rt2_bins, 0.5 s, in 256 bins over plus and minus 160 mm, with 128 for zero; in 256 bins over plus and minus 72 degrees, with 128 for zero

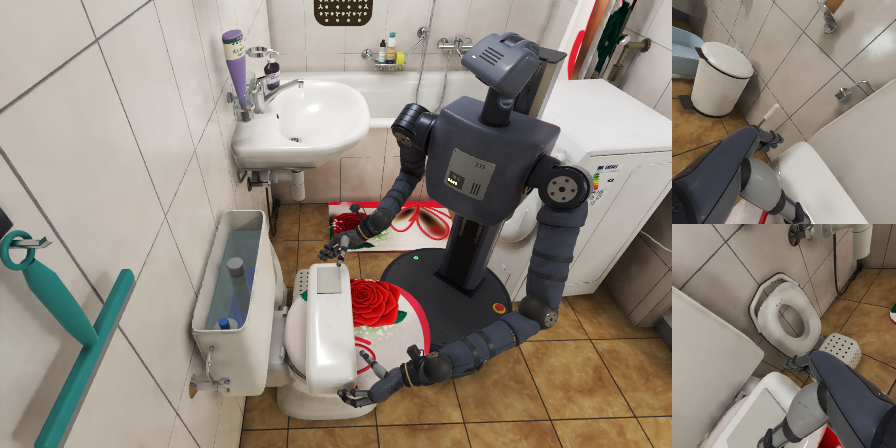R 369 -291 537, 87 9 -48, -15 -88 -44, 96, tips 15 -12 123, 21 104 125, 4 107 126, -13 107 122, -28 104 102. L 615 31 524, 12 -94 -33, -95 -20 24, 96, tips 15 12 123, 21 -106 124, 4 -106 125, -13 -107 122, -28 -104 102. Camera 1006 325 1507, -54 -50 -67, -68 73 1

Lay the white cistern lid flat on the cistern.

0 146 147 114 129 127 129 9 128 128 128 128 128 128 128 128 128 128 128 128 128 128 128 109 110 113 128 128 128 8 128 128 128 128 128 128 128 128 128 128 128 128 128 128 128
